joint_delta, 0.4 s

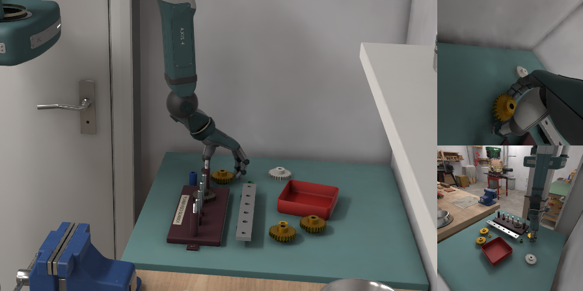R joints -25 80 96 -33 0, 522 235 21, 0 0 -100, 90 43 0, 64, tips 15 7 125, 21 87 126, 4 86 125. Torso joints 936. Camera 639 -1455 775, -7 93 -37, 100 9 3

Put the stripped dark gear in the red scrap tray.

R525395620484500501t500500500i500500500m500500500
